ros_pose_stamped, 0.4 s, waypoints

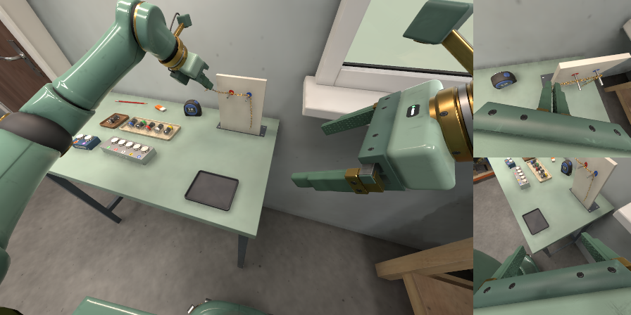R 395 -79 1066, 38 56 -73, 89 -44 13, 110. L 683 193 1029, 59 -33 -74, -50 -87 -1, 5. Camera 205 14 1238, 67 12 -74, 18 -98 0
right_pose: {position: {x: 0.3953, y: -0.0788, z: 1.0664}, orientation: {x: -0.778, y: -0.511, z: -0.339, w: 0.140}}
right_gripper: {position: 0.1100}
left_pose: {position: {x: 0.6833, y: 0.1928, z: 1.0294}, orientation: {x: 0.900, y: -0.242, z: 0.350, w: 0.089}}
left_gripper: {position: 0.0050}

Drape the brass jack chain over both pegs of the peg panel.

right_pose: {position: {x: 0.3951, y: -0.0788, z: 1.0663}, orientation: {x: -0.778, y: -0.511, z: -0.339, w: 0.140}}
left_pose: {position: {x: 0.6778, y: 0.1687, z: 0.9573}, orientation: {x: 0.901, y: -0.242, z: 0.350, w: 0.089}}
left_gripper: {position: 0.0000}
